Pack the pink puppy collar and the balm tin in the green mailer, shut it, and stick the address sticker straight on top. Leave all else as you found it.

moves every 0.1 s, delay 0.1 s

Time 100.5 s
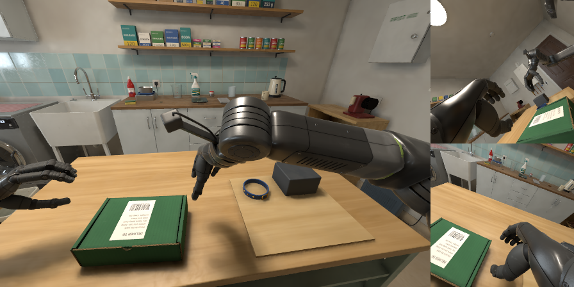C526 R489566330466594498493500600059t515510624i521584625m504584625r487585622l472587609e585538298 L411569326583541537463591483050t515485624i521421625m504421625r487421622l472419610e363556232 E496516

hold
hold
hold
hold
L502498499
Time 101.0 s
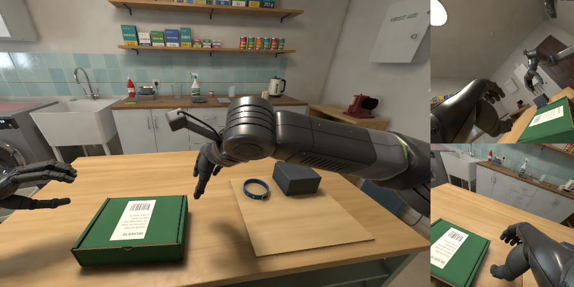C526 R489566330466594497493500600059t515510624i521584625m504584625r487585622l472587609e585538298 L411569326583541537463591483050t515485624i521421625m504421625r487421622l472419610e363556232 E496516

L502498499
hold
hold
hold
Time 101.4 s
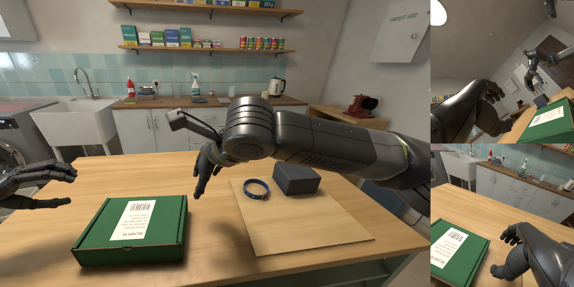C526 R489566331466594498493500600059t515510624i521584625m504584625r487585622l472587609e585538298 L412569326583541537463591483050t515485624i521421625m504421625r487421622l472419610e363556232 E496516

hold
hold
hold
hold
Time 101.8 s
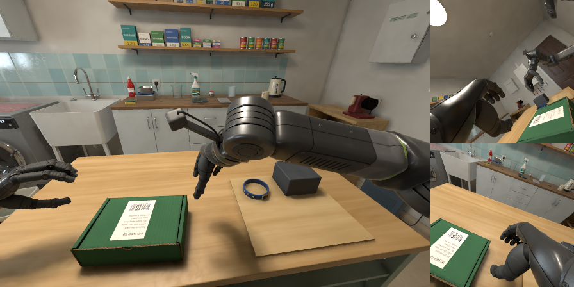C526 R489566330466594498493500600059t515510624i521584625m504584625r487585622l472587609e585538298 L412569326583541537463591483050t515485624i521421625m504421625r487421622l472419610e363556232 E496516

done
